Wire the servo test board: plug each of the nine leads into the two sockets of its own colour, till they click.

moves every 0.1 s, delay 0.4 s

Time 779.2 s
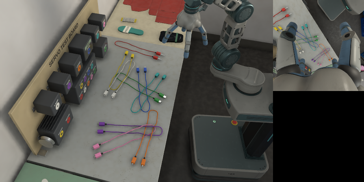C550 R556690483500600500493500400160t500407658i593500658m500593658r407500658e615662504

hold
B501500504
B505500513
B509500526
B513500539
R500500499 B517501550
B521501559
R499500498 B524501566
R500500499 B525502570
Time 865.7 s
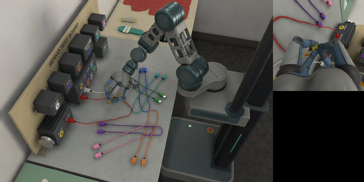C550 R468759454446566448416454529011t500476655i509500650m500507649r486500652e534655478

R509516497495487505500
R505517498497492503500
R503517499499496501500t500530482i471500475m500473477r533500473
R502514499t500525485i476500481m500479483r526500480
Rt500522488i481500486m500483487r521500484
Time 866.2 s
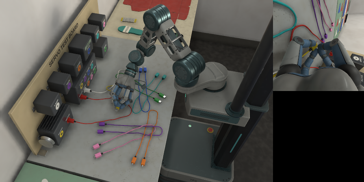C550 R477767450464552423420441497011t500476655i509500650m500507649r487500652e523670499

Rt500517492i487500492m500490493r514500490
R500511499t500504498i506500501m500508502r496500500
Rt500492501i522500506m500524507r480500505
Rt500490502i525500507m500526508r475500506
R500510500t500491501i520500505r471500506
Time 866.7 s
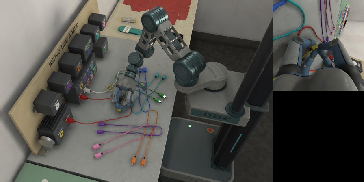C550 R478770449466553422423437491014t500475656i510500651m500508649r488500652e521674501

Ri510500502m500510502r469500505
Rt500498500r469500504
Rr468500504
R500509507495499495500t500501500r467500503
R502506510497497494500r467500503
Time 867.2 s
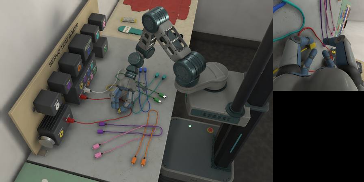C550 R479770449466553422423437490049t500465657i533500657m500533657r480500654e521674500

R501505510r467500503
Rr469500503
Rr471500503
R499509503
hold
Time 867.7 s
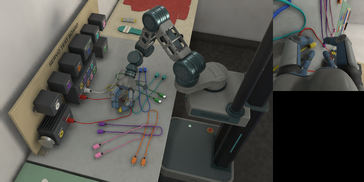C550 R480769450470555422423438486052t500464657i536500657m500535657r466500655e522671499

R499509500r479500502
Rr481500502
R498510501r483500502
Rr485500502
Rt500502500i498500500m500498500r497500501
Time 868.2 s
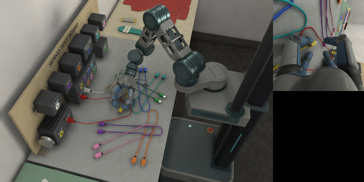C550 R480768451469555422423438486052t500464657i536500657m500535657r458500657e523671500

R498510500496504495500r504500500
R499509499496507494500t500502500r505500500
R500508498496508494500t500502499i496500499m500496499r502500499
R500507499497508494500t500501500i499500500m500500501r498500501
R500506499498508494500m500501500
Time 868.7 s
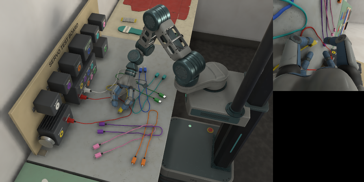C550 R480769451469556423423438487050t500465657i535500657m500534657r461500658e523671500

R499506499498508495500r493500503
R499505500498508496500i501500500m500501500r492500502
R499505501498507497500t500501500i498500500m500498500r497500502
R499508500498505498500t500505498i492500497m500491497r506500498
R499510500t500510496i483500494m500483494r516500494
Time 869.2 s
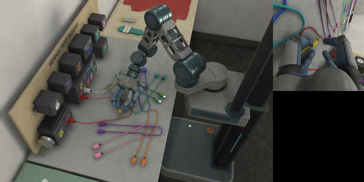C550 R480770450461559429418443498048t500467657i533500657m500533657r472500656e525669498

R500508499499501498500t500512495i480500491m500479491r519500491
Rt500506498i488500495m500488495r511500495
Rt500499502i501500501m500500501r499500501
Rt500491505i514500507m500514507r486500507
R500501499t500492504i513500507r487500507
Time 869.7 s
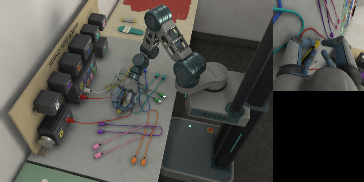C550 R479773451458559431416446504023t500477653i519500652m500519652r483500652e524671499

R500502499t500494503i508500504m500509504
Rt500490503i507500502m500507502r488500503
Rt500489504r486500504
Rt500487504r484500504
Rt500487503r483500504
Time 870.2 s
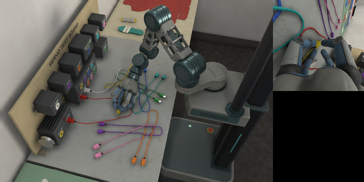C550 R479773451458559431416446505031t500477655i526500657m500527657r479500655e524671499

Rt500486503r482500504
Rt500486503r481500504
Rt500486504r480500505
R500506501t500486504r480500505
Rt500486504r479500505
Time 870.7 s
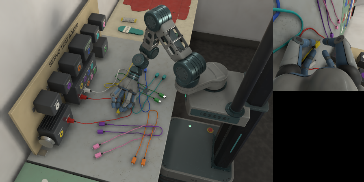C550 R479772450458558430416446505039t500473656i531500658m500531658r475500655e524670498

R499503499501497500500t500485504r478500505
R498500496502492501500r477500506
R497500494502489502500t500486504
R496503492501489502500r482500504
R497504493500493501500t500492502
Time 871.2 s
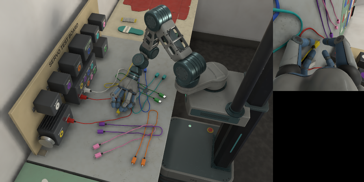C550 R479772450458558430416446505041t500471656i531500658m500531658r473500655e524670498

R498505495500497500500r487500503
Rt500495501r489500503
R499506497500500500500t500496501r490500503
Rt500497501r491500503
Rt500498501r492500503
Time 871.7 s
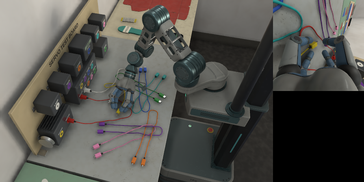C550 R478770448468558426418443491048t500463659i531500658m500531658r463500658e522670496

Rt500499501r493500502
Rr494500502
Rt500504499i496500499m500496499r504500499
Rt500515494i481500492m500481492r522500492
Rt500523490i469500485m500469485r534500484
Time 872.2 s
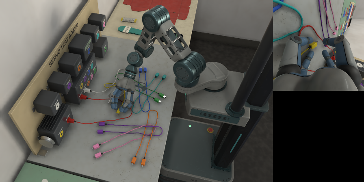C550 R478770448468559426419442490048t500464659i531500658m500531658r464500659e522670496

Rt500520491i473500486m500473486r530500485
Rt500493503i514500506m500514506r490500504
R500500501t500491505r486500506
Rt500491505r485500506
Rt500496502r489500504
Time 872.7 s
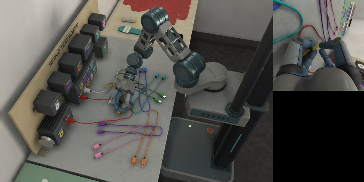C550 R478772447468559425419443490013t500478654i510500649m500510649r482500653e521671496

Rt500498500i503500501r493500502
hold
R500500500
hold
Rt500501500r494500501
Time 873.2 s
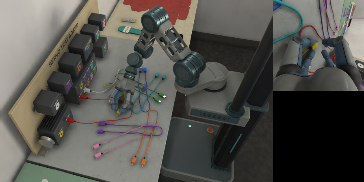C550 R478771448468558425419443490039t500471658i528500657m500528657r471500658e521671496

hold
Rr495500501
R500502501t500503499i496500499m500497499r504500499
R501504503499499501500t500510496i485500494m500485494r517500494
R501505503499498501500t500519491i472500486m500472486r530500485
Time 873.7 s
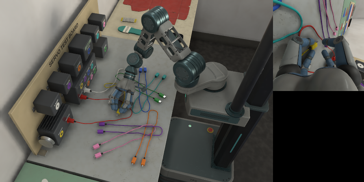C550 R478771447468558425419443490040t500470658i529500657m500529657r469500658e521671496

Rt500528484i460500473m500460473r541500472
Rt500532478i461500466m500461466r544500462
Rt500531479i469500473m500469473
R500497500r542500464
R501492501
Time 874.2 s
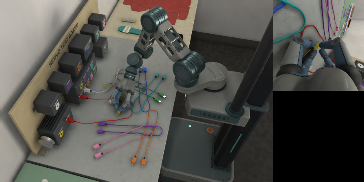C550 R478772448469557424419442489012t500479654i509500649m500509649r482500654e521672498

R501485502
R502479504
R502476506
R503477506
R502483505
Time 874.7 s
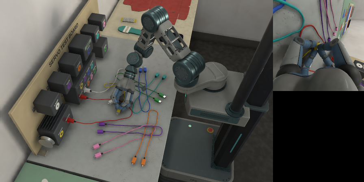C550 R479770449469558425419442489010t500479654i508500649m500508648r483500653e521671498

hold
R500498501
hold
hold
hold
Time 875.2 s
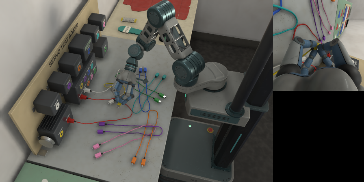C550 R480759451469558425419442489010t500479654i508500649m500508648r483500653e527662495

hold
R499500499
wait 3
R499489500501502499500
R498477501502505498500
R496466501503509497500
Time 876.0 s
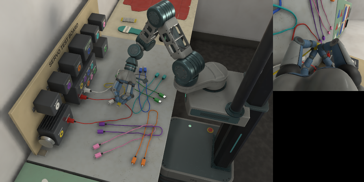C550 R479759451469557424419442489010t500479654i508500649m500508648r483500653e527663495

R493459502504513497500
R490457503505520496500
R487461504504526495500
R485470506502530495500
R484480507501531495500
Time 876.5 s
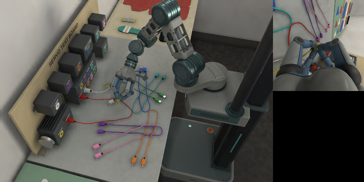C550 R478751451465560428417444494010t500479654i508500649m500508648r483500653e533655488

R484488507500531496500
R484493508499531498500
R485498508498532500500
R486502508498532501500
R487505507498531503500
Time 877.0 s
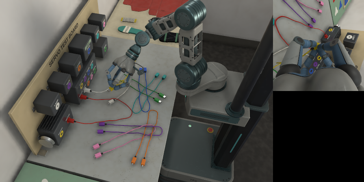C550 R471733455443568454418452530010t500479654i508500649m500508648r483500653e553644464

R487507507498530506500
R486510508499528507500
R484514507500524506500e482509484
R480519507500517504500
R477523507501511502500
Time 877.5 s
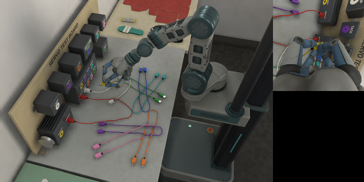C550 R462732460427567490448454572010t500479654i508500649m500508648r483500653e562643451

R475526508
R476526508500502499500
R479522507
R481517506
R484511505
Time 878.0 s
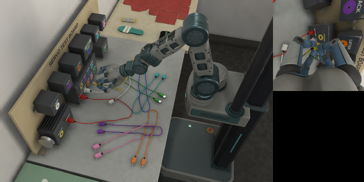C550 R451741465422560518483452586010t500479654i508500649m500508648r483500653e548649446

R488506504
R493503503
hold
R500500500
hold
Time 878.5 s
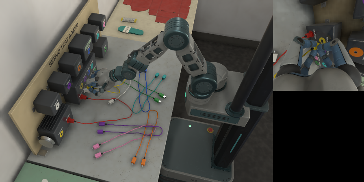C550 R441750469423561519483452586010t500479654i508500649m500508648r483500653e536655449

hold
R498499500
R496498500501499501500
R496499501
R497500501
R497500501
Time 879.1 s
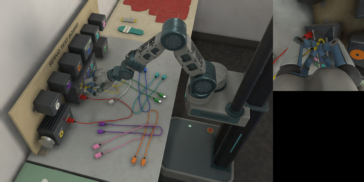C550 R440750469423561519483452586010t500479654i508500649m500508648r483500653e536655449

R497500501
R496499501
R495499501
hold
hold
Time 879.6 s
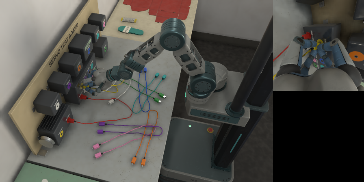C550 R438750469422560518483451586010t500479654i508500649m500508648r483500653e535656449

hold
R495499501
R494499501
R493499501
R494500501
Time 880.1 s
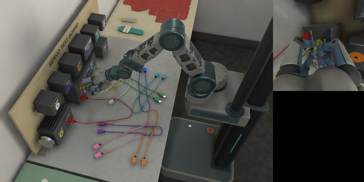C550 R437750470423560518482451586010t500479654i508500649m500508648r483500653e534656450

R493500501
R492500502
R491499502
R490499502
R489499502
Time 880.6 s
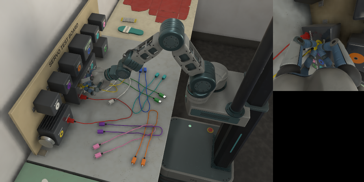C550 R436750470423561518482451586010t500479654i508500649m500508648r483500653e533656450

R489499502
R488499503
R489500502
hold
hold
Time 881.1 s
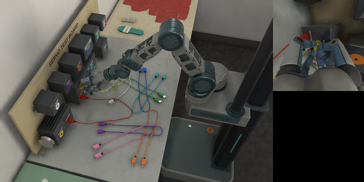C550 R435750470423561518482452586010t500479654i508500649m500508648r483500653e532656450

R495499501500500501500
R500500500500500500500t500524486i476500481m500476481r534500475
R501500499t500509496i491500494m500491494r513500493
R501500500501500502500t500499500i501500500m500501500r499500500
R501501500501500503500t500497500i503500500m500503500r497500500
R502501500501500504500t500496500i504500500m500504500r496500500
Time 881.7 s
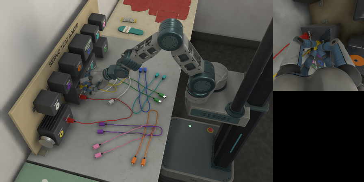C550 R435750470423562518482452586010t500479654i508500649m500508648r483500653e532656450

R503502498501500504500t500490501i514500504m500514504r489500502
R504501498501501504500t500488502i517500506m500517506r485500503
R506500498501501504500t500492502i517500506m500517506r487500503
R509499498501500503500t500500502i510500505m500510505r496500502
R516496498501500500500t500506499i495500499m500494499r510500498
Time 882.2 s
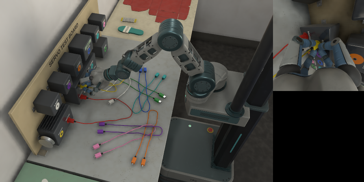C550 R435750470421558519484450585020t500474655i513500650m500513650r478500654e533657449

R522492495500500497500t500517493i474500488m500474488r529500487
R530484493500500495500t500501501i502500501m500502501r500500501
R534479496501502494500i510500504
R531485509500511490500
R526495524497522486500t500497501
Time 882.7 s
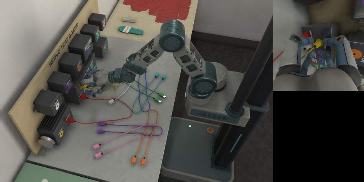C550 R441749469419555521486448584038t500469656i526500656m500526656r471500656e538654447

R520503533494528485500
R517506537493529486500
R517507539492530488500
R518508540492531490500
R520508540493532493500
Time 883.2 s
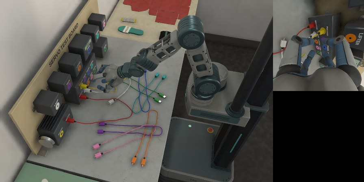C550 R456743472431566531492451587043t500469658i530500657m500530657r469500658e550649443

R521507541495532495500
R521507541497532497500
R522507541500532498500e478514511
R522507540503532499500
R522508538505531499500
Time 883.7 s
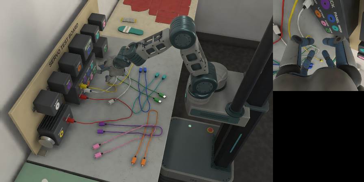C550 R468747495472583548537463585044t500468658i531500658m500531657r468500658e540652448

R521509538507531499500
R520510537508531498500
R519510534510530496500
R518510532511528494500
R515510528509524494500
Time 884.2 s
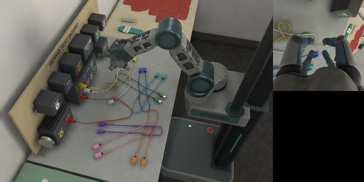C550 R481751516506582557577460549044t500468658i531500658m500531657r468500658e526660456

R512508524508520495500
R509506518506515495500
R506505512504510496500
R503502507502505498500
R502500502
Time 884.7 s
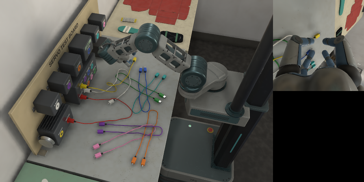C550 R491756531539571558587450503044t500468658i531500658m500531657r468500658e510673466

hold
R500500500
hold
hold
hold
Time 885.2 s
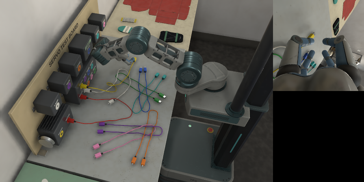C550 R494757537552565555583446485044t500468658i531500658m500531657r468500658e503681473

R500500501
hold
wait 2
R501502501501496499500
R502505503502492499500
R503507504502489498500
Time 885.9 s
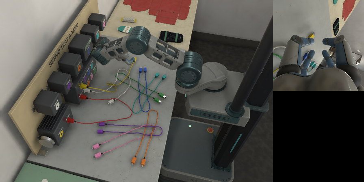C550 R494757537552565555583446485044t500468658i531500658m500531657r468500658e503681473

R504508505503488498500
R504509505504487498500
R504509504504487498500
R504508504503487498500
R504508505503487499500
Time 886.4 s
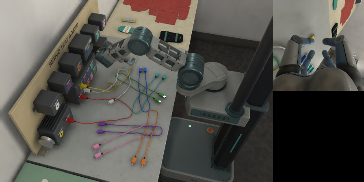C550 R495760540546562564583444495044t500468658i531500658m500531657r468500658e505680470

R504508504503487499500
R504509503503488499500
R503510504503491500500
R503512505502494500500
R502513504501496500500
